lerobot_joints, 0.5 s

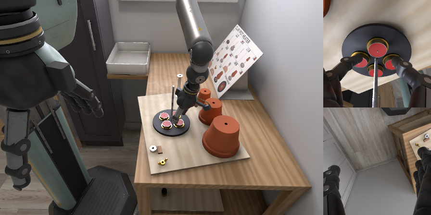R joints 149 57 -126 135 -80 31 72, 376 -280 409, 0 0 -100, 0 100 0, 126, tips 0 -75 145, 23 74 147, 0 74 147, -23 74 147. L joints 89 24 -125 87 -63 10 -134, 484 187 73, -20 6 -98, -29 -96 0, 49, tips 0 34 145, 23 -101 131, 0 -33 147, -23 -102 130. Torso joints 909. Base. Camera 587 -430 642, -22 73 -64, 95 30 1
{"right_j1.pos": 148.7, "right_j2.pos": 56.6, "right_j3.pos": -126.4, "right_j4.pos": 135.5, "right_j5.pos": -80.0, "right_j6.pos": 31.4, "right_j7.pos": 71.6, "right_grip.pos": 100, "right_thumb_x.pos": 0.0, "right_thumb_y.pos": -75.3, "right_thumb_z.pos": 145.1, "right_index_x.pos": 23.0, "right_index_y.pos": 73.7, "right_index_z.pos": 146.7, "right_middle_x.pos": 0.0, "right_middle_y.pos": 73.7, "right_middle_z.pos": 146.7, "right_ring_x.pos": -23.0, "right_ring_y.pos": 73.7, "right_ring_z.pos": 146.7, "left_j1.pos": 89.3, "left_j2.pos": 23.8, "left_j3.pos": -125.1, "left_j4.pos": 87.0, "left_j5.pos": -62.9, "left_j6.pos": 9.6, "left_j7.pos": -133.9, "left_grip.pos": 39, "left_thumb_x.pos": 0.0, "left_thumb_y.pos": 34.4, "left_thumb_z.pos": 144.8, "left_index_x.pos": 23.0, "left_index_y.pos": -101.0, "left_index_z.pos": 130.7, "left_middle_x.pos": 0.0, "left_middle_y.pos": -32.6, "left_middle_z.pos": 146.7, "left_ring_x.pos": -23.0, "left_ring_y.pos": -101.8, "left_ring_z.pos": 130.0, "t1.pos": 909.1, "forward.pos": 0.0, "left.pos": 0.0, "turn_left.pos": 0.0}

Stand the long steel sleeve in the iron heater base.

{"right_j1.pos": 148.7, "right_j2.pos": 56.6, "right_j3.pos": -126.3, "right_j4.pos": 135.6, "right_j5.pos": -80.0, "right_j6.pos": 31.4, "right_j7.pos": 71.7, "right_grip.pos": 100, "right_thumb_x.pos": 0.0, "right_thumb_y.pos": -75.3, "right_thumb_z.pos": 145.1, "right_index_x.pos": 23.0, "right_index_y.pos": 73.6, "right_index_z.pos": 146.8, "right_middle_x.pos": 0.0, "right_middle_y.pos": 73.6, "right_middle_z.pos": 146.8, "right_ring_x.pos": -23.0, "right_ring_y.pos": 73.6, "right_ring_z.pos": 146.8, "left_j1.pos": 97.7, "left_j2.pos": 33.7, "left_j3.pos": -123.8, "left_j4.pos": 93.8, "left_j5.pos": -66.9, "left_j6.pos": 11.6, "left_j7.pos": -134.1, "left_grip.pos": 31, "left_thumb_x.pos": 0.0, "left_thumb_y.pos": 28.4, "left_thumb_z.pos": 144.3, "left_index_x.pos": 23.0, "left_index_y.pos": -102.0, "left_index_z.pos": 129.6, "left_middle_x.pos": 0.0, "left_middle_y.pos": -24.6, "left_middle_z.pos": 145.9, "left_ring_x.pos": -23.0, "left_ring_y.pos": -102.6, "left_ring_z.pos": 129.0, "t1.pos": 909.1, "forward.pos": 0.0, "left.pos": 0.2, "turn_left.pos": 0.0}
